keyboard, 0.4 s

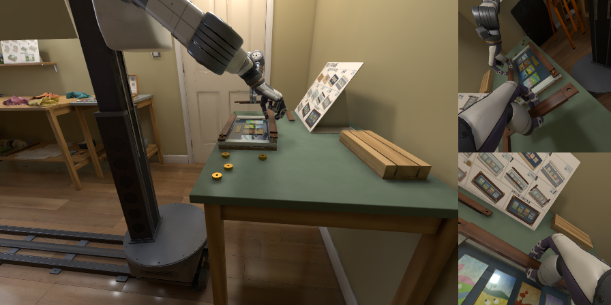R 165 204 827, 1 100 9, 98 1 -19, 23, tips 16 30 124, 24 65 127, 6 72 123, -10 42 56, -22 42 51. L 123 185 1112, 1 100 1, 16 -1 99, 21, tips 15 -29 124, 24 -65 126, 6 -65 125, -11 -43 56, -22 -42 51. Base. Camera 1078, -1 40 92, 100 3 0

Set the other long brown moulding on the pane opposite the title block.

R> f7 x15 thumb -1 -1 1 L> x15
